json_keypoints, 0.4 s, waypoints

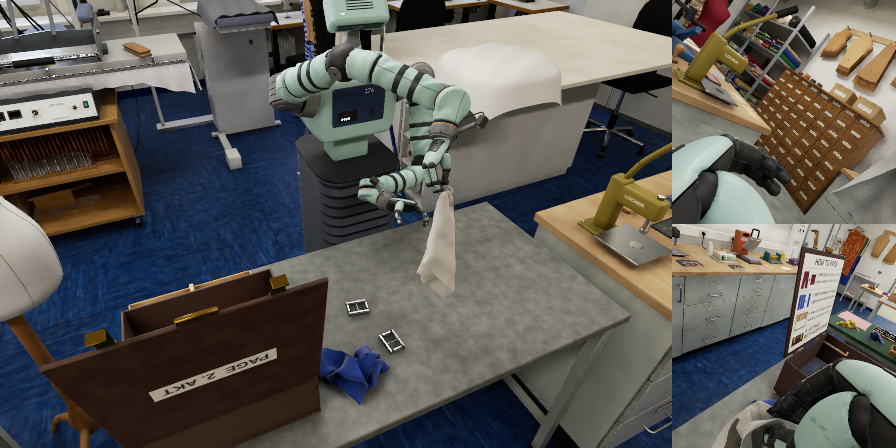R 636 -46 401, 41 12 -91, 27 -96 -1, 0, tips 15 39 102, 19 48 105, 6 42 103. L 474 -6 186, 95 -31 -8, -31 -95 0, 55, tips 13 -6 105, 18 -73 105, 3 -73 105. Base. Camera 1308 -578 935, -74 30 -61, 38 92 -2
{"right": {"points": [586.9, -60.3, 510.0, 632.9, -36.7, 401.3, 638.2, -55.9, 401.2], "thumb": [14.5, 38.5, 102.0], "index": [19.3, 47.8, 105.1], "middle": [6.3, 41.6, 103.4]}, "left": {"points": [360.4, 31.2, 194.9, 462.3, -41.7, 185.4, 485.7, 29.3, 185.6], "thumb": [12.6, -5.8, 104.5], "index": [17.7, -73.1, 105.5], "middle": [3.2, -73.3, 105.3]}, "base": [0.0, 0.0, 0.000]}

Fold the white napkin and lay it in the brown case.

{"right": {"points": [586.8, -60.3, 510.1, 632.9, -36.6, 401.4, 638.2, -55.9, 401.3], "thumb": [17.9, 66.7, 83.9], "index": [15.6, 24.1, 92.4], "middle": [3.9, 33.8, 98.4]}, "left": {"points": [360.5, 31.0, 194.9, 462.4, -41.9, 185.4, 485.8, 29.1, 185.6], "thumb": [12.8, -5.8, 104.5], "index": [17.7, -73.2, 105.5], "middle": [3.2, -73.0, 105.3]}, "base": [0.0, 0.1, 0.000]}
